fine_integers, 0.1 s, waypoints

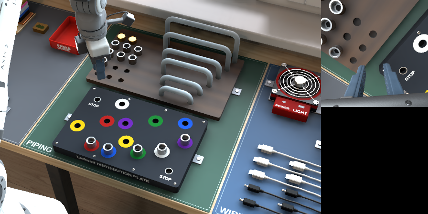R 594 4 55, 0 -1 -100, -81 -59 0, 30. Camera -251 -409 939, 64 19 -74, 27 -96 -1
59404,374,5537,27974,-14204,49,2965

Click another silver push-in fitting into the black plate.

66525,2244,4234,27960,-14216,4,3065
